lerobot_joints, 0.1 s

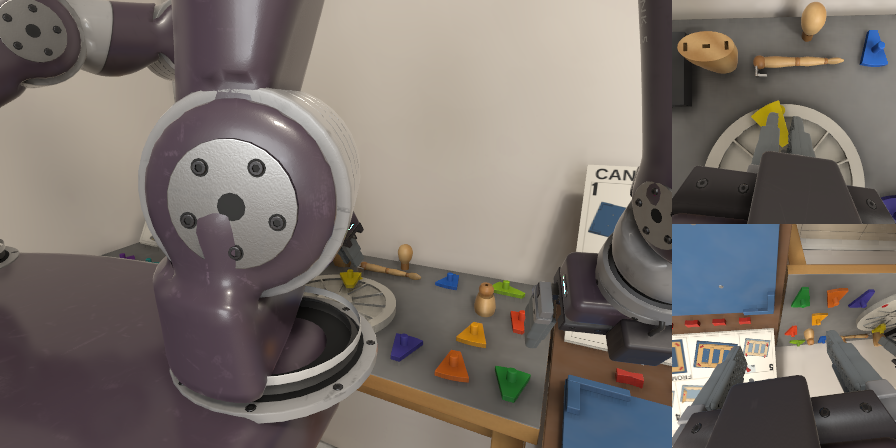R joints 75 5 40 122 85 40 19, 269 -412 159, 65 6 -76, -10 100 -1, 94. L joints -25 45 30 68 -40 5 42, 597 -51 75, 52 -19 -84, -37 -93 -2, 15. Torso joints 696. Base. Camera -139 -314 383, 89 36 -29, 37 -93 -2
{"right_j1.pos": 74.6, "right_j2.pos": 4.8, "right_j3.pos": 39.9, "right_j4.pos": 122.5, "right_j5.pos": 84.9, "right_j6.pos": 39.9, "right_j7.pos": 19.3, "right_grip.pos": 100, "left_j1.pos": -25.2, "left_j2.pos": 45.4, "left_j3.pos": 29.8, "left_j4.pos": 68.1, "left_j5.pos": -40.1, "left_j6.pos": 4.6, "left_j7.pos": 42.0, "left_grip.pos": 16, "t1.pos": 695.9, "forward.pos": 0.0, "left.pos": 0.0, "turn_left.pos": 0.0}

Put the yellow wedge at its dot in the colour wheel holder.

{"right_j1.pos": 74.6, "right_j2.pos": 4.8, "right_j3.pos": 39.9, "right_j4.pos": 122.5, "right_j5.pos": 84.9, "right_j6.pos": 39.8, "right_j7.pos": 19.3, "right_grip.pos": 100, "left_j1.pos": -24.3, "left_j2.pos": 58.1, "left_j3.pos": 2.9, "left_j4.pos": 80.9, "left_j5.pos": -17.1, "left_j6.pos": 9.9, "left_j7.pos": 21.2, "left_grip.pos": 33, "t1.pos": 695.9, "forward.pos": 0.0, "left.pos": 0.0, "turn_left.pos": 0.0}
